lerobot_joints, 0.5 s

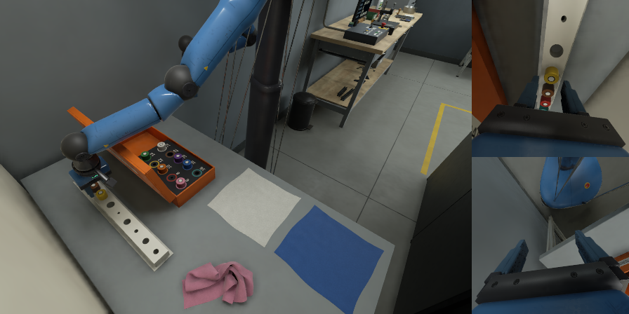R joints -3 -41 137 0 -96 3, 190 -211 132, 0 0 -100, 0 100 0, 94. L joints 8 39 38 15 -74 -77, 659 244 83, 11 -23 -97, 91 42 0, 45. Torso joints 845. Base. Camera 470 868 701, -33 -64 -69, -90 43 4
{"right_j1.pos": -2.7, "right_j2.pos": -40.9, "right_j3.pos": 136.6, "right_j4.pos": 0.0, "right_j5.pos": -95.7, "right_j6.pos": 2.6, "right_grip.pos": 100, "left_j1.pos": 8.4, "left_j2.pos": 39.3, "left_j3.pos": 38.3, "left_j4.pos": 15.0, "left_j5.pos": -73.7, "left_j6.pos": -77.4, "left_grip.pos": 48, "t1.pos": 845.0, "forward.pos": 0.0, "left.pos": 0.0, "turn_left.pos": 0.0}

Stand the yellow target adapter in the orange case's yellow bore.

{"right_j1.pos": -2.8, "right_j2.pos": -40.8, "right_j3.pos": 136.6, "right_j4.pos": 0.0, "right_j5.pos": -95.8, "right_j6.pos": 2.8, "right_grip.pos": 100, "left_j1.pos": 8.3, "left_j2.pos": 38.7, "left_j3.pos": 39.4, "left_j4.pos": 15.0, "left_j5.pos": -74.2, "left_j6.pos": -77.1, "left_grip.pos": 48, "t1.pos": 845.0, "forward.pos": 2.2, "left.pos": 1.5, "turn_left.pos": 0.0}
